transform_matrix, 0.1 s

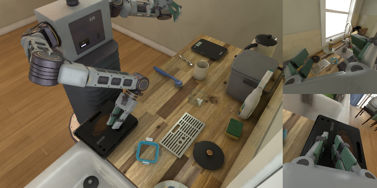R 525 -237 72, 0 -79 -62, -100 -4 5, 21. L 518 123 477, 67 -73 -14, -66 -67 33, 112. Camera 979 -555 876, -44 50 -74, 76 65 -1
right matrix: 0.064 -0.998 -0.002 0.525 -0.617 -0.038 -0.786 -0.237 0.785 0.052 -0.618 0.072; gripper: 0.021
left matrix: 0.337 -0.662 0.669 0.518 0.131 -0.671 -0.730 0.123 0.933 0.333 -0.139 0.477; gripper: 0.112

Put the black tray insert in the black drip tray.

right matrix: 0.057 -0.998 0.004 0.528 -0.614 -0.038 -0.789 -0.239 0.787 0.043 -0.615 0.071; gripper: 0.000
left matrix: 0.335 -0.663 0.670 0.517 0.130 -0.671 -0.730 0.123 0.933 0.332 -0.139 0.477
